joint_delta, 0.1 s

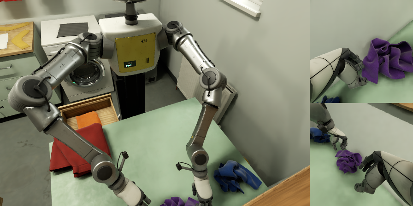R joints 88 57 -120 91 38 -6 83, 748 -200 961, 1 19 -98, 90 43 10, 49, tips 13 18 134, 25 84 135, 6 84 135, -12 84 131. L joints 85 22 -123 62 46 -28 101, 833 47 868, 8 -1 -100, -99 9 -9, 31, tips 15 -27 134, 25 -74 135, 7 -75 135, -11 -75 131. Torso joints 786. Base. Camera 913 -241 1748, -60 28 -75, 38 92 5

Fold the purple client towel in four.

R518519476523521542501500t500500500r500500500 L479464499449533489488501t500501500i500499500m500500500r500500500 B500500500
